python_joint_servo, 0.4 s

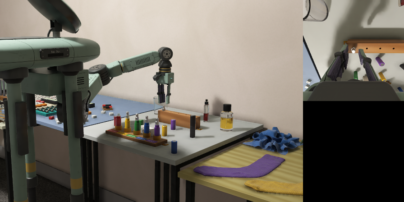R joints -31 105 79 69 80 105 145, 826 -48 118, 0 0 -100, -9 -100 0, 29. Torso joints 618. Base. Camera -848 -1199 512, 79 58 -19, 60 -80 0
arm.servo_j([-0.544, 1.828, 1.376, 1.202, 1.395, 1.838, 2.527])
arm.gripper.move(0.029)
torso.move(0.618)
base.move(0.000, 0.000, 0.000)

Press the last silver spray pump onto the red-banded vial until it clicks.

arm.servo_j([-0.559, 1.796, 1.393, 1.243, 1.412, 1.805, 2.511])
